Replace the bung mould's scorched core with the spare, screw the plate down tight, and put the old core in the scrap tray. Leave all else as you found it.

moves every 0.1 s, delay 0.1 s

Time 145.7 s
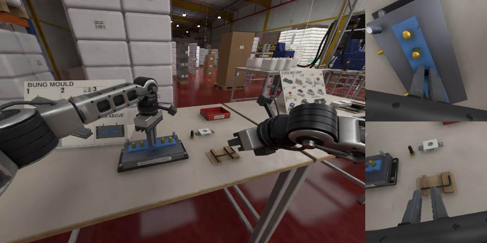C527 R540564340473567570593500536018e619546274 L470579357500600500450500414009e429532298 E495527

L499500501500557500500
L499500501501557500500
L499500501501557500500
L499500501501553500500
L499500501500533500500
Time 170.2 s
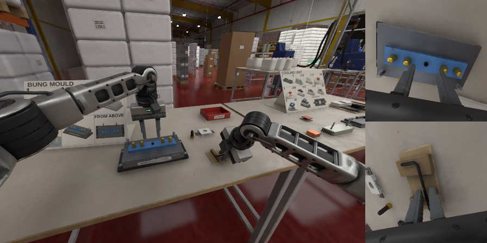C527 R538589353486586548523550417012e603562288 L470570357500600500404500472040e431528297 E495527

R500500500500500500488
hold
hold
hold
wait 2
R500496500e500495502 L497498496497492496500
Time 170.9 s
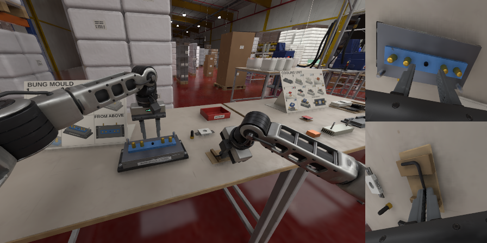C527 R538589353486586548523550417004e603562288 L470570357500600500404500472040e431528297 E495527

R500490500 L494496492493483493500
R500476500 L491495488490475490500
R499466501501498499500 L491494486488470489500
R493465503504490495500 L490493486488467488500
R487470505507482490500 L490493486488467487500
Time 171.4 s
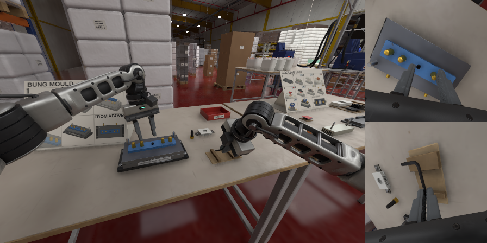C527 R538578353486586549526551418004e602557291 L466568352518598489423506436040e422530295 E495527

R482477507510475487500 L490494487490467486500
R480484508512472485500 L490496488491467485497
R479487508512471485500 L490497489493467484500
R479487508512470485500 L490498491495467483496
R479487508512470485500 L490500491497467483500
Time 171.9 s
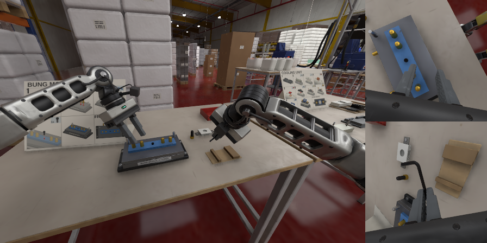C527 R528568357481580557572551453004e597552296 L461566345550586495477508403033e400539284 E495527

R479488507512470485500 L489502492499468483496
R479488507512470484500 L488503493501468482500
R479487507512470484500 L487504494502467482496
R479488507512470485500 L486504494503467483500
R479489506513470485500e494489505 L487504494504469483500
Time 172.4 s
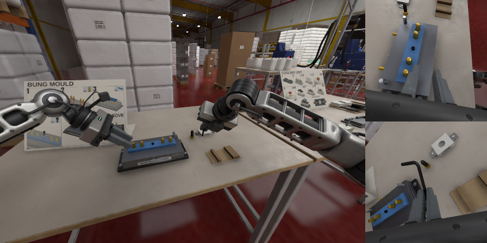C527 R516561361470573561595530511004e593547299 L454567341567567533540506408025e380547260 E495527

R479490506514471485500 L490503495503476486500
R479491506515472485500 L493502496502484491500
R479493507516472486500 L497501499501492496500
R479494507518472486500 L499500500
R480495507519472487500
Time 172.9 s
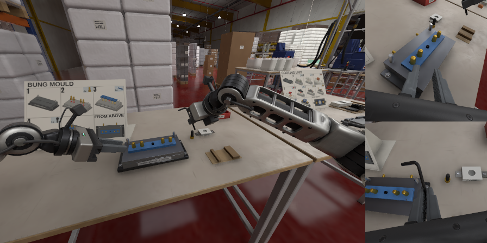C527 R505557364456567560578495562004e590544302 L450568339562553558568500426025e375547249 E495527

R479496506519473487500
R479498506520473488500
R479499505521473489500
R480500505522474489500
R479500505522474489500
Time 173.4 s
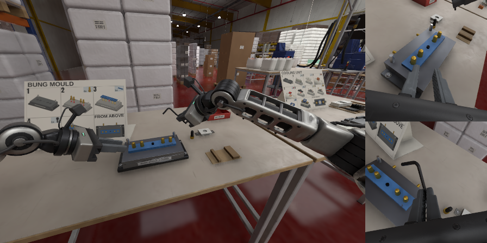C527 R493555367440556558534453581004e587545303 L450568339562553557568500426025e375547249 E495527

R479500505521473488500
R480501505521473488500
R480500504522474489500
R480501503522474489500
R480501503522473489500
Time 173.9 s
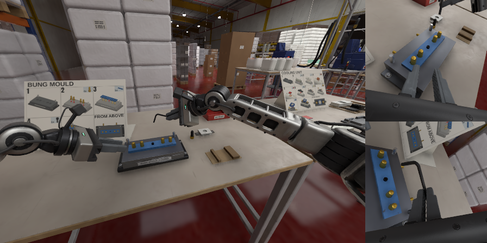C527 R482556370425549545485422560004e580545306 L450568339562553557567500426025e375547249 E495527

R481502504521474489500
R483508503519477490500
R486515502516481492500
R492522501510488495500
R497523501
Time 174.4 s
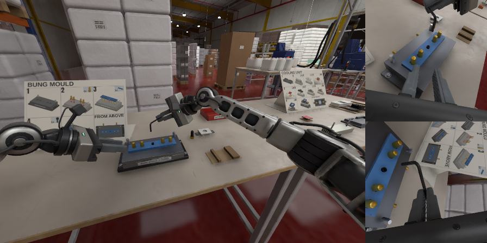C527 R473560371418550529454413519004e570549308 L450568339562553557567500426025e375547249 E495527

R500519500
R501512500
R501506500
hold
hold
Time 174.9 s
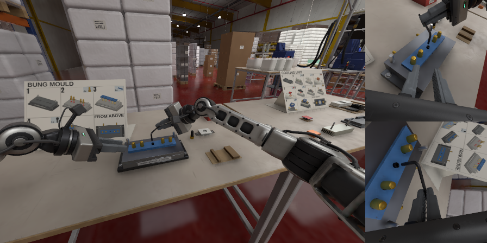C527 R473567371418550528453413517004e570552307 L450568339562553557567500426025e375547249 E495527

R501503499
R502506499501501500500
R502507499
R501506499500501500500
R500505500
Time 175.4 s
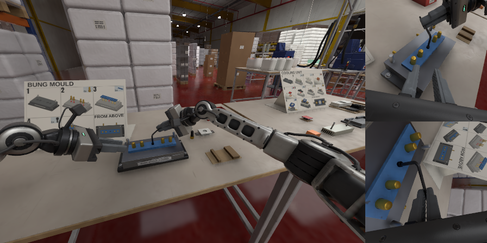C527 R474570371418550530453413517004e571554307 L450568339562553557567500426025e375547249 E495527

R500503500
R501503500500503499500
R503503500500506499500
R504502499500507499500
R504500499500507500500
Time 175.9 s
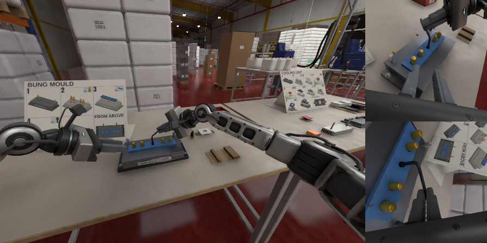C527 R475571371421550535455413521004e574553306 L450568339562553557567500426025e375547249 E495527

R503500499500507500500
R503500499500506500500
R503500499500506500500
R504500498500507499500
R504500498500507499500e506494499
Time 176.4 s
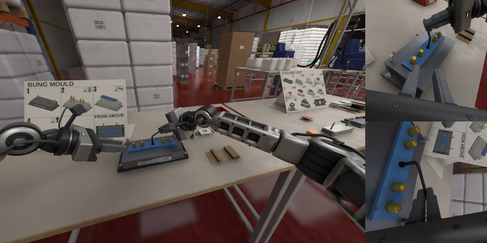C527 R476571370426550545458413526004e577552306 L450568339562553557567500426025e375547249 E495527

R503500498500507500500e505496499
R503501498500507500500
R503501498500507500500
R503501498500506500500
R503500498499506500500
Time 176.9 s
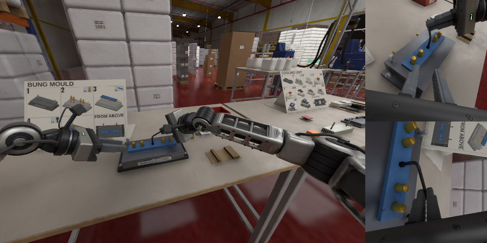C527 R478571369432549555462413531004e578551305 L450568339562553557567500426025e375547249 E495527

R502500498499504499500
R501500499
R500500500500500500500
hold
R501500499500501500500 L499500499
R503501497500507500500 L496498492
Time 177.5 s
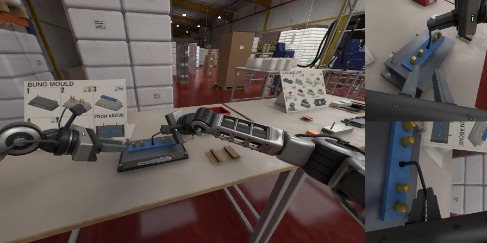C527 R478571369435550557462413533004e578552305 L450568339562553557567500426025e375547249 E495527

R506501494500512500500 L493495484499501500504
R506501492499515500500 L489491477
R506501491499515500500 L486490472500501500503
R505500491499515500500 L485489469500501501500
R505500490499514500500 L486489469499501501503
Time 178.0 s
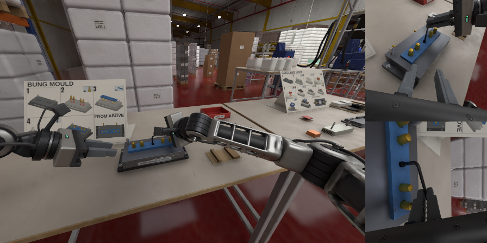C527 R481571366450549571472413540004e576555305 L445565328563554556567500425033e371542235 E495527

R504500490499514500500 L486489470499501501500
R504500489499515500500 L486490469499501501503
R503500489499515500500 L485489469
R503500488499515500500 L486489470499501500500
R502500488499514500500e483492505 L490491477
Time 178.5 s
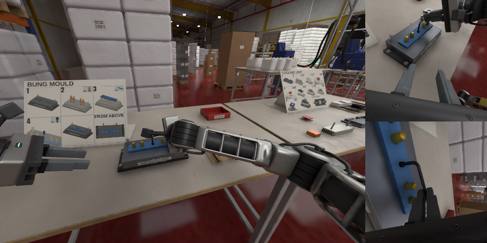C527 R483571363472549582484413547004e567557306 L437559312563555555566500425039e371534215 E495527

R501500487499514500500e482486506 L494495485500501500500
R500500487499515500500e480484506 L497498492500501501500
R500500487499515500500e478485505
R499500486499514500500e477484504
R498500486499515500500e475484503
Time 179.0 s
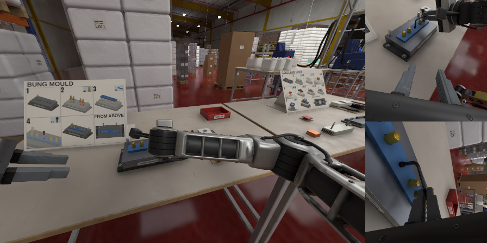C527 R484571359497549587498413549004e557549309 L435557306563556554565500424039e372532210 E495527

R497500486499515500500e472486501
R496500486499514501500e474487500 Le500502502
R496500487499511501500e477490499
R495500488499508501500e483492499 L499500499
hold
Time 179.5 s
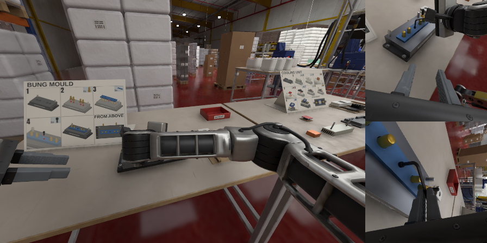C527 R484571355519549585510413548004e545544309 L435557306563556554565500424039e372533210 E495527

hold
hold
hold
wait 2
L499500498
hold
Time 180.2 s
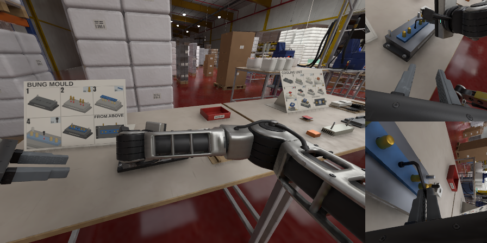C527 R484571355521549585511413547004e545543309 L434557306563556554565500424039e372533210 E495527

hold
hold
R497500497498496501500
R499500500498493501500e511492502
R500500503499492500500 Le500501501
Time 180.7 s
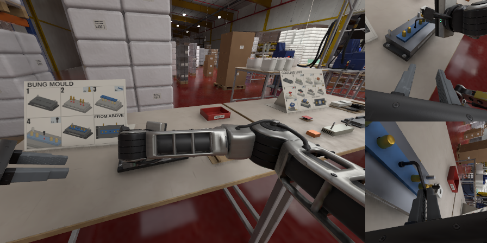C527 R484570355517550585510413549004e547541310 L434556306563556554565500424039e372533210 E495527

R501500504500493500500
R501497503500496500500e507490501
R501493502e503485500
R502479501500501501500e501472499
R504469500498501504500e505467498
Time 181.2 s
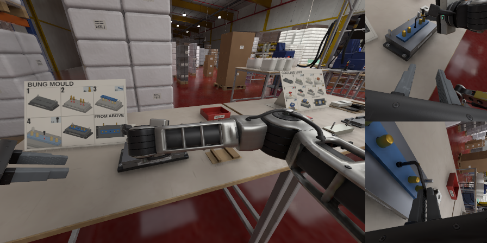C527 R485567357511550586507413549004e551533310 L434557306563556554565500424039e372533210 E495527

R510472498494504514500e519480499
R518484498490506524500e535497499
R523494498487508529500e544509498
R524496498487508531500e544517496
R523497497487509531500e545518493
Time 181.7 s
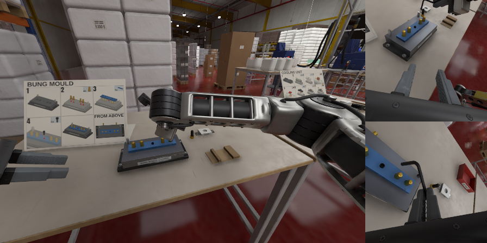C527 R494558355495567574546435561004e568532309 L434557306563556554565500424039e372533210 E495527

R523498497487509531500e543519490
R523498498487511531500
R523499498487514530500
R523502499488517528500
R522503499489519526500
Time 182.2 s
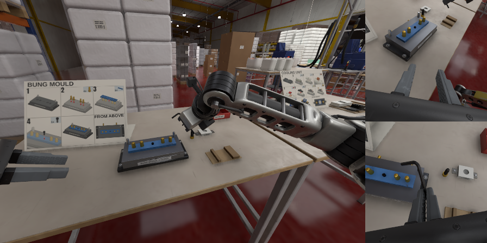C527 R507557354471573562583487554004e588542303 L434557306563556554565500424039e372533210 E495527

R522505499489521524500
R522508500488524522500
R521510500488526520500
R520512500488528518500
R520513499488529516500
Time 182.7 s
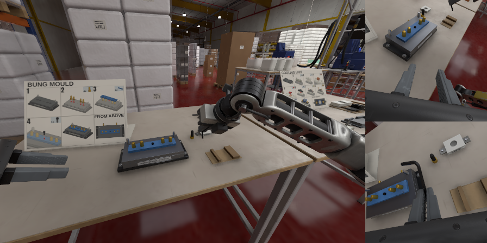C527 R518562354469574560594532510004e597550296 L434557306563556554565500424039e372533210 E495527

R520513499487529515500
R519513499487529515500
R519513499488529515500
R519514499488529515500
R519513499488529515500
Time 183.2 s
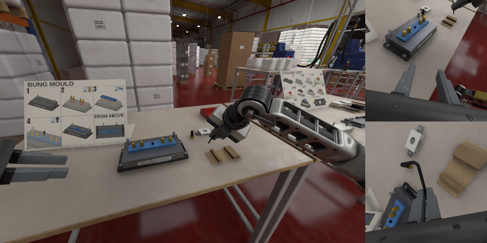C527 R528569354478580556572552454004e599555293 L434557306563556554565500424039e372533210 E495527

R519513499487530515500
R518514499488529515500
R515520498490524513500e506507492
R512527498492519510500
R507531499495511505500
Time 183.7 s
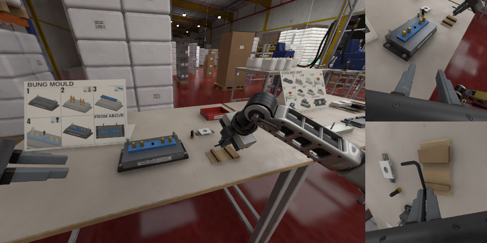C527 R537579353483586548527551418004e602559290 L434557306563556554565500424039e372533210 E495527

R502531500
R500523500
R500513500500500500500
R500505500
R500502500
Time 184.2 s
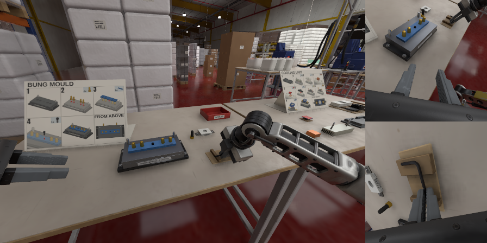C527 R538589353483587547524550417004e603563287 L434557306563556554565500424039e372533210 E495527

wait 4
L500500501
L501500502
hold
hold
hold
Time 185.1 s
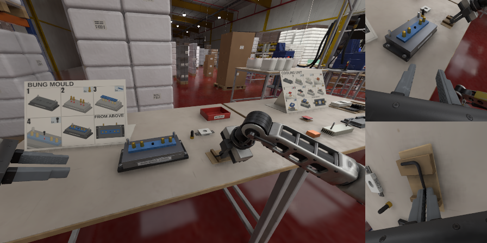C527 R538589353483586547524550417004e603563287 L434557306563556554565500424039e372533211 E495527

R500502500500500501510
R500502500500500501509
hold
hold
R500497499
R501492496
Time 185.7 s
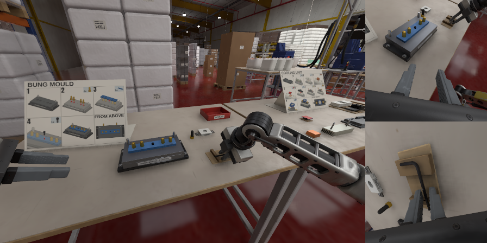C527 R538589353483586547523550417013e603564287 L434557306563556554565500424039e372533211 E495527

R503481492500500500504
R504468490
R506464490502496496504
R509469493506489489500
R512480496510483483503
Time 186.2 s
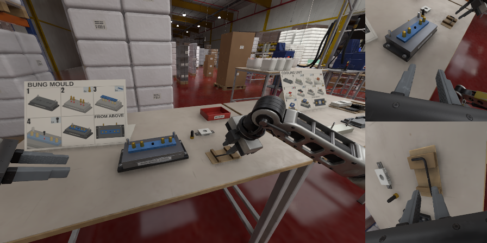C527 R541575348485585550533552421021e605557287 L434557306563556554565500424039e372533211 E495527

R512492499512480480500
R512499501513479479500
R512500502514478479500
R512500502514478479504
R512500502513478478500
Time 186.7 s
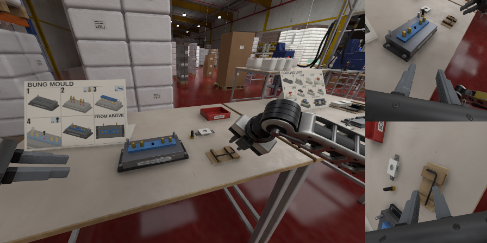C527 R547572349494575566577546456028e612554281 L434557306563556554565500424039e372533211 E495527

R511500502513478478500
R511499501514478479500
R511500500514478479505
R510500501513478478500
R508500501511481481500
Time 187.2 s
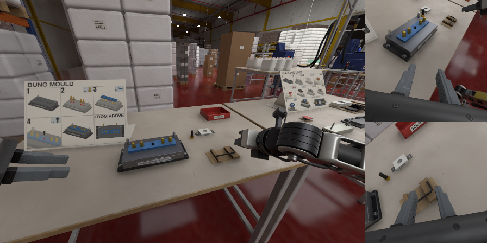C527 R553572349491559580599514501033e620550270 L434557306563556554565500424039e372533211 E495527

R506499500509486487500
R504500500505492492500
R502500500502497497500
hold
hold
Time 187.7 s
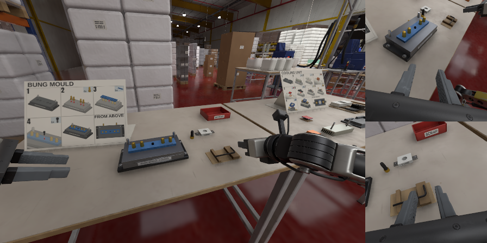C527 R555572349487553584599500516033e623549265 L434557306563556554565500424039e372533211 E495527

hold
B503500505
B510500518
R499500501 L499500500 B520501536
B528501551
R498501502 B533502560
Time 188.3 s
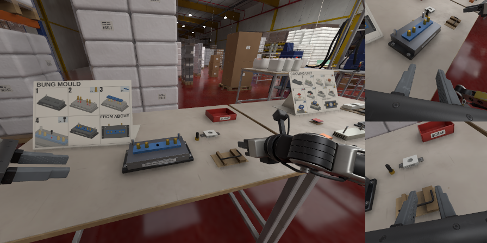C527 R555572350486553584599500516033e622549269 L434557306563556554565500424039e372533209 E495527

L499500500 B533502560
B529501552
R500499499 B521501538
B510500520
R501499498 L501500499
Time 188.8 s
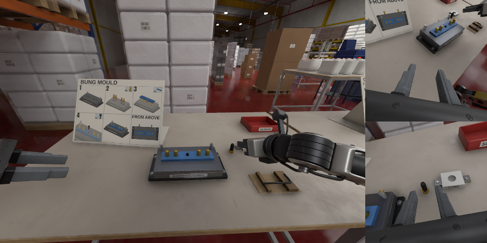C527 R555572350487553584599500516033e623549266 L434557306563556554565500424039e372533209 E495527

R502499498 L502500499
hold
L500500501
hold
hold
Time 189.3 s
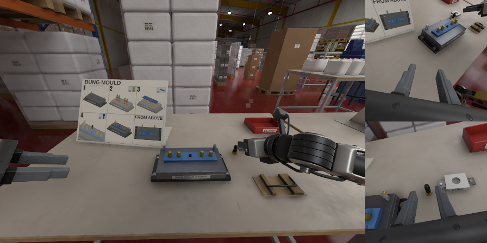C527 R555572349487553584599500516033e623549265 L434557306563556554565500424039e372533210 E495527

hold
R499511503500500500497
R498522507500499500500
R496526515
R496524521
R496519522
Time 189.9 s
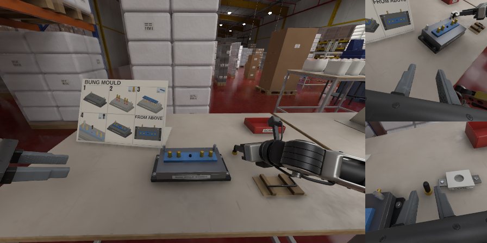C527 R554580354486553584599500517030e621554268 L434557306563556554565500424039e372533210 E495527

R497514519
R498509513
R498505508
R499502504
hold
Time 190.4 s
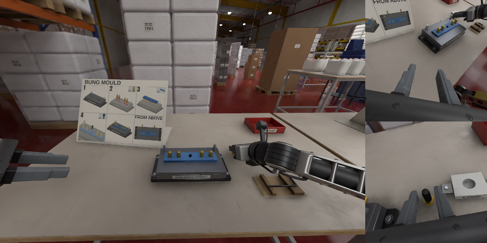C527 R552586362486553584599500516030e617557272 L434557306563556554565500424039e372533210 E495527

hold
R500500500500500500470
hold
hold
hold
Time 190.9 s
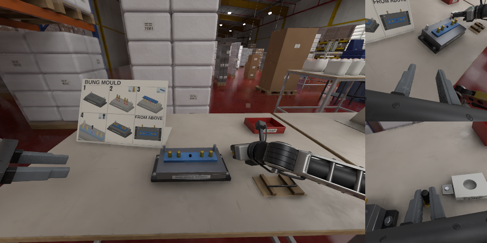C527 R552586362486553584599500516013e617557272 L434557306563556554565500424039e372533210 E495527

hold
hold
R500487500
R502473501
R508461507500502500500
R517459515500504500500
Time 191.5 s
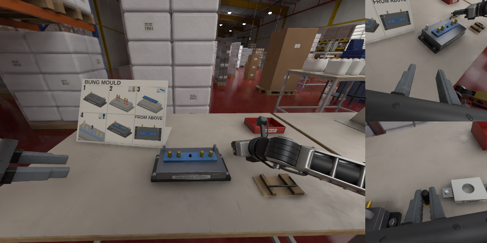C527 R553579362486553584599500516013e618554273 L434557306563556554565500424039e372533210 E495527

R530471526500507500500e500488505
R540486535500509500500e498492506
R545495539500510500500e496496508
R546499540500511500500
R547500540501511500500
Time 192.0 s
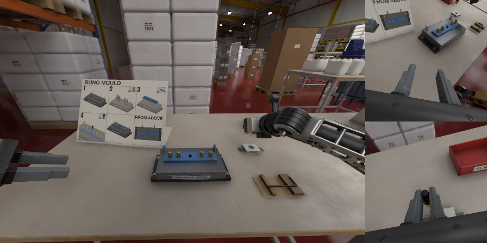C527 R572568379498554584600501501013e616551277 L434557306563556554565500424039e372533210 E495527

R547500540501511499500
R547500540501511499500
R547500540500511500500
R547500540500511500500
R545500538501510499500
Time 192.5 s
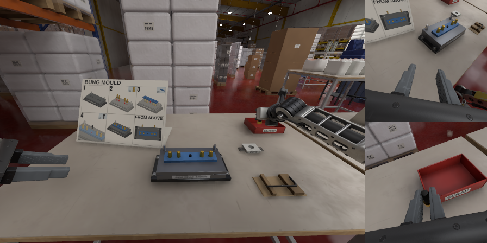C527 R597569401515554583598501482013e606551289 L434557306563556554565500424039e372533210 E495527

R535500530501508499500
R523500520501506499500
R511500510
hold
hold
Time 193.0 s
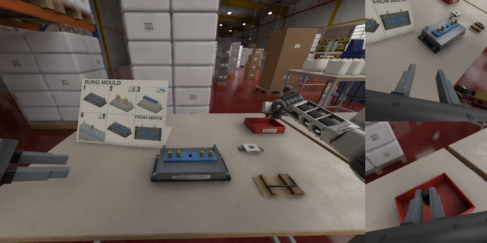C527 R610569413525553581596500471013e597548296 L434557306563556554565500424039e372533210 E495527

hold
R500510500
R500520500
R500529500
R500532500
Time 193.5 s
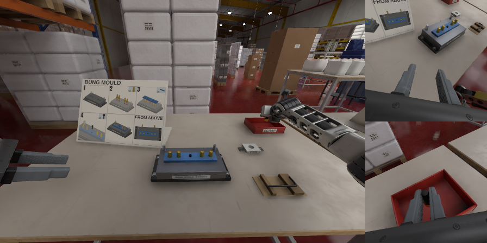C527 R610576413525553581596500471013e597551296 L434557306563556554565500424039e372533210 E495527

R500526500
R500517500
R500510499
R500506500
R500502500
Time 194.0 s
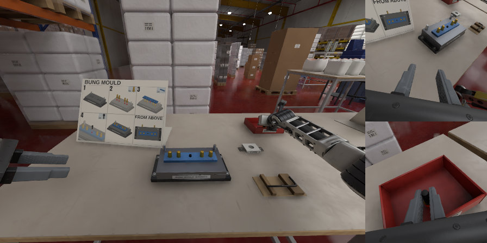C527 R610585413525553581596500471013e596555296 L434557306563556554565500424039e372533210 E495527

hold
hold
hold
R500500500500501500517
hold
hold
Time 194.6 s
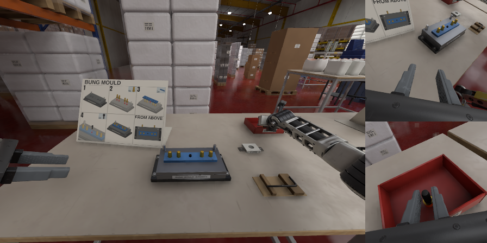C527 R610585413525553581596500470030e596555296 L434557306563556554565500424039e372533210 E495527

hold
R499497497
R497492490
R495485483
R493478477
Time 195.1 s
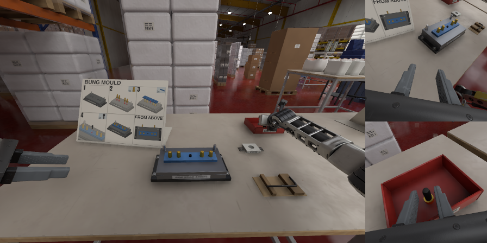C527 R609582409525553581596500470030e601555292 L434557306563556554565500424039e372533210 E495527

R492470474500499500507
R492465472e524487480
R491461471499500501506e521484481
R490460471e517484484
R491464475
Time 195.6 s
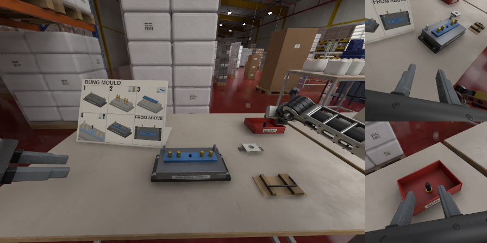C527 R604563394525553581596500471043e613549282 L434557306563556554565500424039e372533210 E495527

R494474482500500500500
R497485489
hold
R500498500500500500503
hold
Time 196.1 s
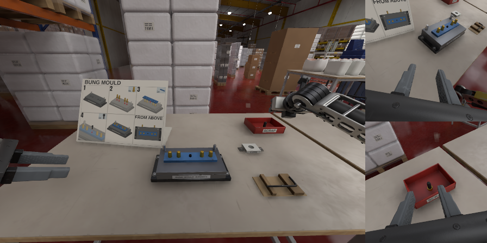C527 R603556388525553581596500471046e615546279 L434557306563556554565500424039e372533210 E495527

hold
hold
hold
hold
hold
